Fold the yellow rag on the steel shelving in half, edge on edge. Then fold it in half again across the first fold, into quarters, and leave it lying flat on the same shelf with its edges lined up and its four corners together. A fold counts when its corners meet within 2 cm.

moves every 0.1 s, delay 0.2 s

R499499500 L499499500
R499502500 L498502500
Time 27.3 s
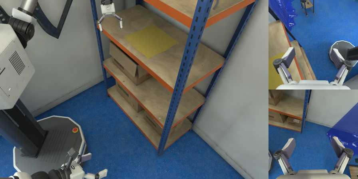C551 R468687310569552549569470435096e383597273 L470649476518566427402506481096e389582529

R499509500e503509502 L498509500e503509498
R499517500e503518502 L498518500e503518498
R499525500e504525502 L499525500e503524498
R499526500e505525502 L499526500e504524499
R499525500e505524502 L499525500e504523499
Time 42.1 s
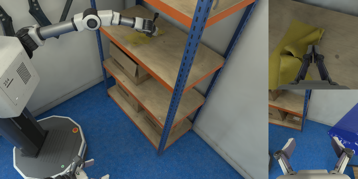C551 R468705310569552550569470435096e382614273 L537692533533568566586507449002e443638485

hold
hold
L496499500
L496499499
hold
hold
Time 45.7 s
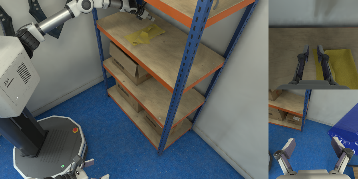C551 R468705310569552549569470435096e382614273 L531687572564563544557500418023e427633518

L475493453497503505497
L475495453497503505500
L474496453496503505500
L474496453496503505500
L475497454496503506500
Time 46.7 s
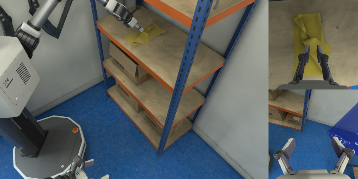C551 R468705310569552550569470435096e383614273 L510681530558575533549500413020e410602514

hold
hold
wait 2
L499500499
L500500499
hold
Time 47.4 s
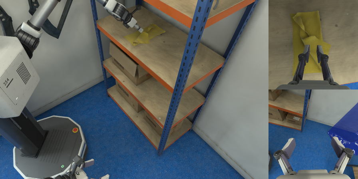C551 R468705310569552549569470435096e383614273 L510681529558575532549499413020e409602514

hold
hold
L510507493501505502500
L522515485503511503500
L529522481503514504500
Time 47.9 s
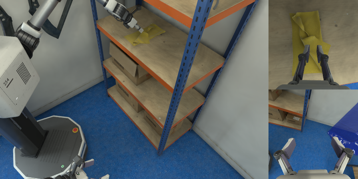C551 R468705310569552549569470435096e383614273 L510682529558575532549499413020e410602514

L528523481503514504500
L521520486502512503500
L513517490502510502500
L506515495501506501500
L501513498
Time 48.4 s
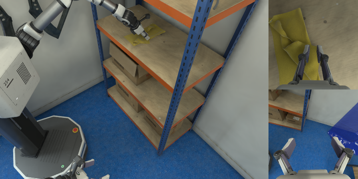C551 R468705310569552549569470435096e383614273 L523691521558578524530506405020e423609504

L498508501
L497504503500500500492
L497504505
L497504505500500501490
L497503506500500501495
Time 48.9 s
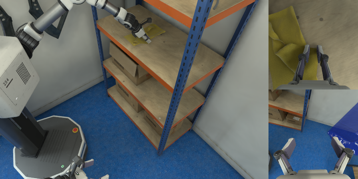C551 R468705310569552550569470434096e383614273 L525696520559578521525507403020e425612504

L497503506500500501495
L498503505
L498502504
L497501504
L497499504500499500500
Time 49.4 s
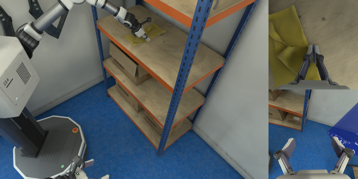C551 R468705310569552550569470435096e383614274 L524696522558579521525507403001e425613505

L495491503500496500500
L493483501500494500500
L494484499500495500495
L496492499
hold
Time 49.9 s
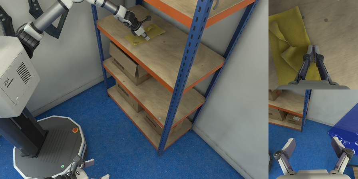C551 R468705310569552549569470435096e383614273 L523693523557579523529507404001e423611505

hold
hold
hold
hold
L489490490499497496518
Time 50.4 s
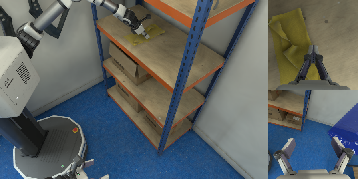C551 R468705310569552549569470435096e382614273 L523692523557579524531507405000e423610505

L480482482498494492522
L477480478498494490500
L481486482498495492500
L489494489498497495500
L496498496
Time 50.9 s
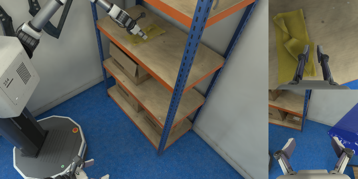C551 R468705310569552550569470435096e382614273 L516686517563573527537502407022e417603505

hold
hold
hold
hold
L511508504500504504500
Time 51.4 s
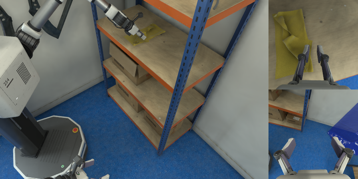C551 R468705310569552549569470435096e383614273 L515685515564572527539500408022e415600505

L524515508499508507500
L527520509498510507500
L521519507498509506500
L511516504498506503500
L503513501499503501500
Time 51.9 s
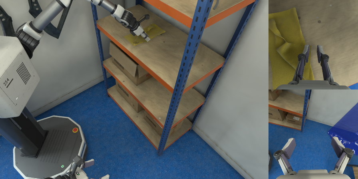C551 R468705310569552549569470434096e383614273 L523691517560578520530501405022e421607504

L499510500
L499507499
L499503497
L499502496
L500502493
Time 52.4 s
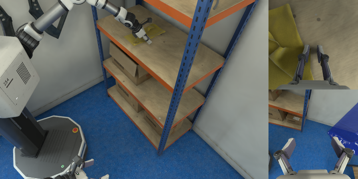C551 R468705310569552549569470434096e382614273 L525696518559579516526500403022e425613504

L501502489
L501502487
L500502488
L499498492
L498493496
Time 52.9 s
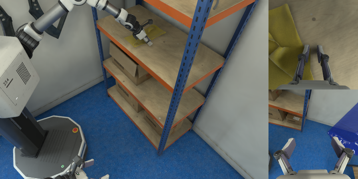C551 R468705310569552549569470435096e383614273 L527696513559579517526501403022e427612500

L489485497501496498500
L478476496502492494500
L472473494502490492500
L473477494502491493500
L481486496501493496500
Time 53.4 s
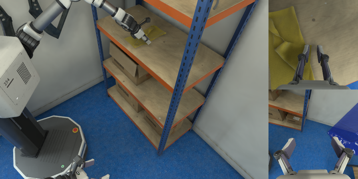C551 R468705310569552550569470435096e382614273 L522690511562576522533501405022e423606499

hold
hold
hold
hold
hold
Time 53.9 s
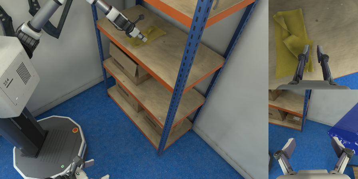C551 R468705310569552549569470435096e383614273 L516685509563572528540500408022e417600499

hold
L498499501
hold
hold
hold
L507506515499505502500
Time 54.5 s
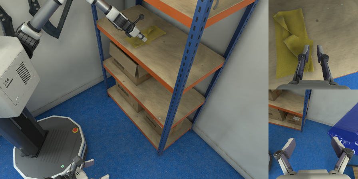C551 R468705310569552549569470435096e383614273 L516685510563572528540500408022e417599499

L516513530498509505500
L519518536498510506500
L516519529498509505500
L509517516499507503500
L502514506
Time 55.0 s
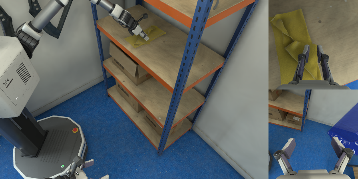C551 R468705310569552549569470435096e382614273 L521689519561576520531500405022e420607506

L498508502500501500500
L497503503500500500494
L497501504
L497500505500500500491
L497499504
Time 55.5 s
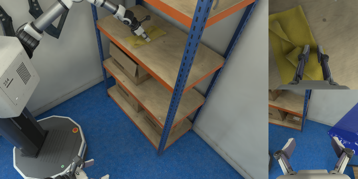C551 R468705310569552550569470435096e382614273 L524695523560578516525500403018e423613508

L497499504500500500495
L497499504
L498499504
L498498503
L497498502
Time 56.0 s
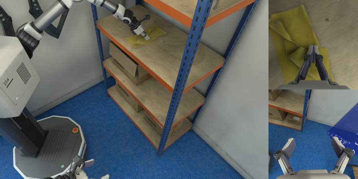C551 R468705310569552549569470435096e382614273 L523696526560579515525500403000e422613510

L496491501500497500500
L495483499500495500500
L495483497500495500500
L496491498
hold
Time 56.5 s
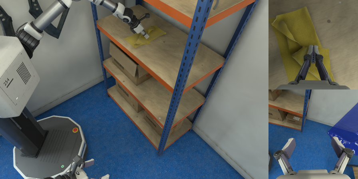C551 R468705310569552549569470435096e382614273 L522693527559579517528500404000e421611510

hold
hold
L502500496501503500527
L505502493501506500500
L505505493
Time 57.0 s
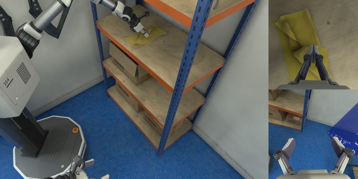C551 R468705310569552549569470435096e383614273 L522691526559579519531500405000e420610510

L503507495
L500508497
L498508499
L497508500
L498507500
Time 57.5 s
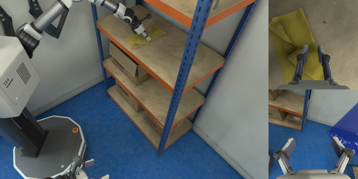C551 R468705310569552549569470435096e383614273 L524693524559579516526501403027e423612508

hold
hold
hold
L498501502
L497500504500500500490
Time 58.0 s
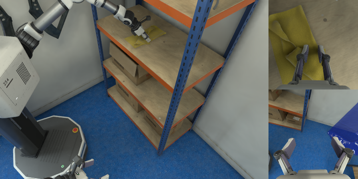C551 R468705310569552549569470435096e383614273 L524696524560579516526501403027e423613508

L497500505
L497500506500500500490
L497500506500500500491
L497500506500500500492
L497500504
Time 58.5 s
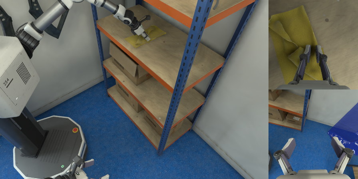C551 R468705310569552549569470435096e383614273 L523696525560579516526501403012e423613509

L497500504500500500495
L497499503
L497497503
L496489501500497500500
L495483499500495500500
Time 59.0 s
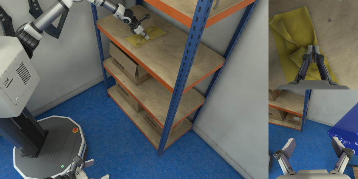C551 R468705310569552550569470435096e383614273 L523696527560579516525501403003e422614511

L496484497500495500500
L497492498
hold
hold
hold
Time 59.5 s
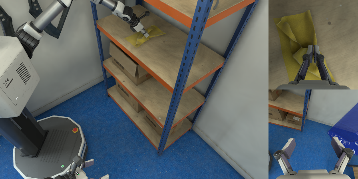C551 R468705310569552550569470435096e382614273 L522691527559579519531501405002e420610510

hold
L500505499500503500500
L502511499499505500500
L502513499499504500500
L501509498500502500510
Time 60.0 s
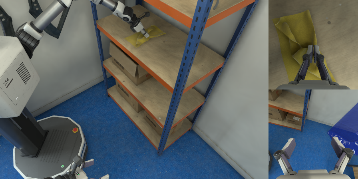C551 R468705310569552549569470435096e382614273 L522692527559579518528501404002e421611510

L499505496500501500507
L499502495500500500515
L499500495
L500500494500500500518
L500500494
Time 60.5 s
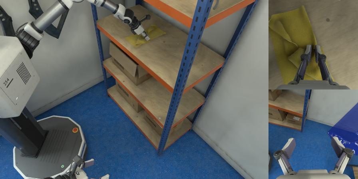C551 R468705310569552549569470435096e383614273 L523696526559579516526500403017e422613510

L500500494500500500506
L499500496
L499499497500500500508
L500495497
L500491496500500499518
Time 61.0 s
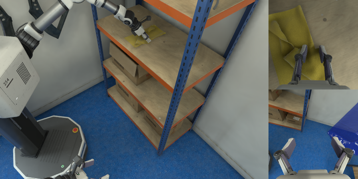C551 R468705310569552549569470435096e383614273 L524696523559579516526500403037e424613508

L501488494
L501488492
L501491494
hold
hold
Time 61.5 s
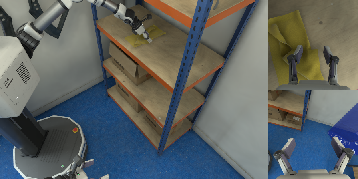C551 R468705310569552549569470435096e382614273 L525692520560579516526500403060e423611506

hold
L499504502502496501492
L500509503504493502489
L500512502504494501500
L499510502
L498507502
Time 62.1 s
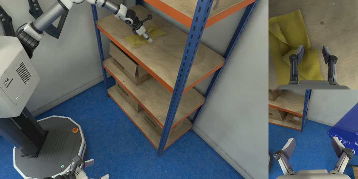C551 R468705310569552549569470435096e382614273 L526693521557579521530503405049e425612503

L497504502500500500493
L497502502
L497501503500500500492
L497501504
L497501505500500500490
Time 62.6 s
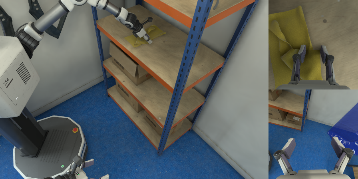C551 R468705310569552549569470435096e382614273 L526696522557579523532505405042e426613503

L496500505
L496500505
hold
hold
hold
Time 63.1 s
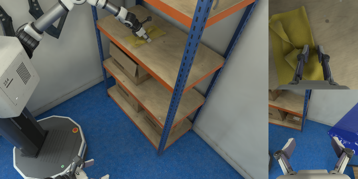C551 R468705310569552550569470435096e383614273 L525696524557579523532505405025e425613504

L498499501495500499500
L498497502491500497494
L497497504490500497500
L497498504494500498490
L497499504497500499493
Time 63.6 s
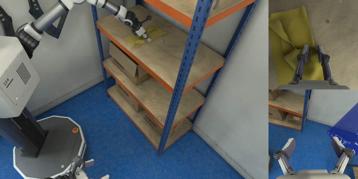C551 R468705310569552550569470435096e383614273 L525696524558579519532499405025e424613507

L497499503499500499492
L497499504
L497498504500500500495
L496499505
L496499505
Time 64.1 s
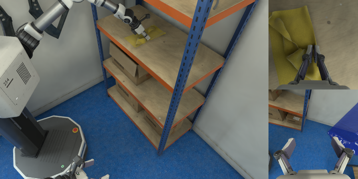C551 R468705310569552549569470435096e382614273 L524695526560579514532493406005e422614510

L497498504
L497496503
L497490501502500500500
L496485500503500501500
L497487499503500501500
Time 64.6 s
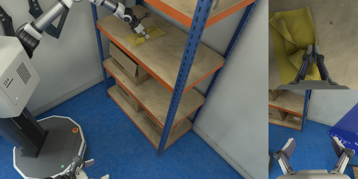C551 R468705310569552549569470435096e382614273 L523695528560579514532493406003e421614512

hold
L498499500
hold
hold
hold
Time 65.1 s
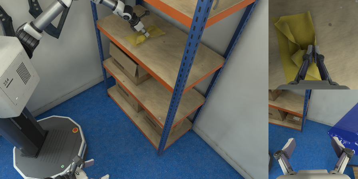C551 R468705310569552549569470435096e383614273 L522691528559579517532496405003e420612511

L499505498502499501500
L501510496504499501500
L501511496
L500507496502500500510
L499503497500500500509
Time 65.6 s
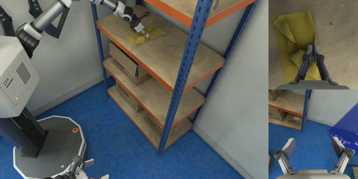C551 R468705310569552549569470435096e382614273 L523693528558579519533499406003e422612510

L499500497500500500512
L499498496
L499496495500500500509
L498494496
L497493497
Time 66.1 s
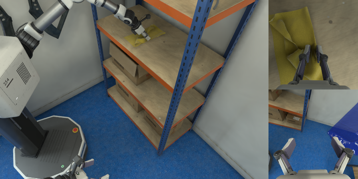C551 R468705310569552549569470435096e382614273 L523695526558579520533500406019e423613508

L497495498
hold
hold
hold
L499499501500500499492
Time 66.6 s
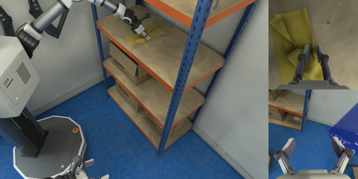C551 R468705310569552549569470435096e382614273 L523693525558579520533500406022e423612507

L500499501500501499485
L500500501
L500500502500500500495
L499500502
L498499502
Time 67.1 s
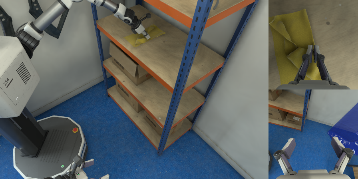C551 R468705310569552549569470435096e382614273 L524693525559579520532500405003e423612508

L497499503
L497497503
L495490502
L494484502
L494486501
